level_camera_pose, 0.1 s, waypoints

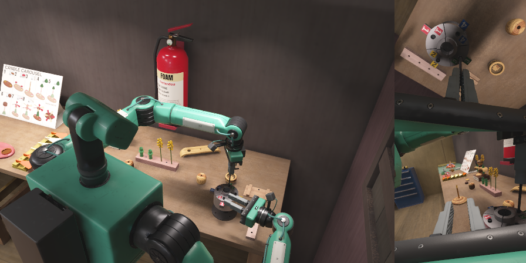R 144 897 835, -84 0 55, 55 -1 84, 24. L 162 884 980, 0 100 1, -15 -1 99, 4. Base. Camera 1085, 2 58 82, 100 -3 0
R536724459416500555555499584024 L540721495500600501485499599004 B500500500

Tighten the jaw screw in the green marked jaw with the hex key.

R536724459416500555555500584024 L540721495500600500485500599000
